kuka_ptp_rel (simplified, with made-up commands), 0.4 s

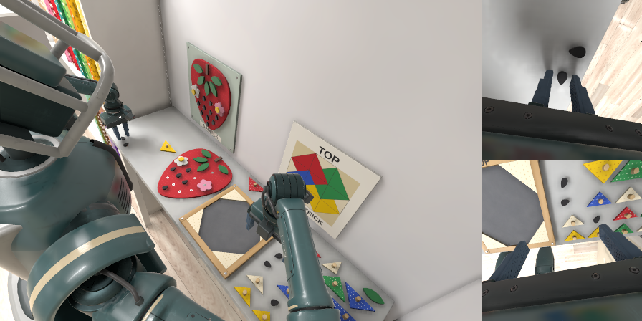R joints 94 71 -87 123 -85 95 -132, 369 -288 169, 1 0 -100, 8 -100 0, 110. L joints 52 100 -76 113 86 -65 -70, 295 488 27, 0 0 -100, -100 -9 0, 28. Torso joints 383. Base. Camera 79 -434 742, 52 49 -70, 75 -66 9

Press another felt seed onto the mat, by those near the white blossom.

L: PTP_REL {A1 -0.81, A2 -0.92, A3 -0.77, A4 -0.46, A5 -1.05, A6 1.12, A7 3.56}
L: GRIP(23.8)
